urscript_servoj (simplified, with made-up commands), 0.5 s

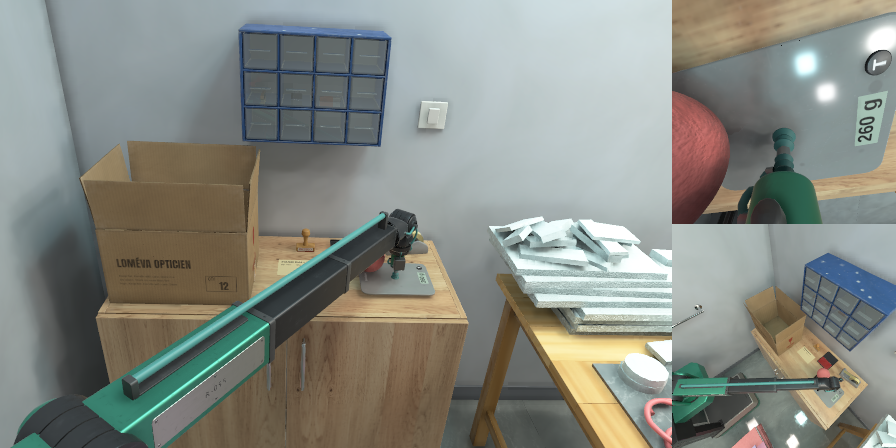R joints 36 88 253 228 0 -88 -36, 827 -565 15, 1 0 -100, 0 -100 0, 40. Torso joints 540. Camera -387 -285 825, 89 -7 -46, -5 -100 6
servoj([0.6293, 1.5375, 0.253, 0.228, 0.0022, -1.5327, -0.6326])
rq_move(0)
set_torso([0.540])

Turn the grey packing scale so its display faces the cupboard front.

servoj([0.6294, 1.5366, 0.253, 0.228, 0.0024, -1.5323, -0.6327])
rq_move(255)
